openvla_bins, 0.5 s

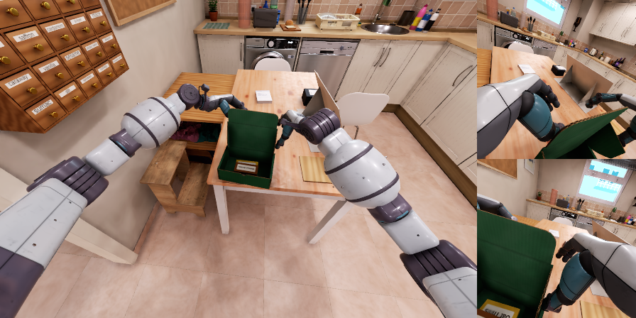R 180 -109 765, -29 41 86, 22 -85 48, 100, tips 22 -3 153, 30 118 155, 6 118 154. L 16 -186 796, 73 63 26, -37 69 -62, 40, tips 21 -28 153, 29 -88 154, 5 -89 154. Base. Head 4 48. Camera 1425, 0 -67 -74

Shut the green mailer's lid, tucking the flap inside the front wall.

121 153 127 128 128 128 215 128 128 128 128 128 128 128 128 128 118 160 105 128 128 128 86 128 128 128 128 128 128 128 128 128 128 128 128 128 128
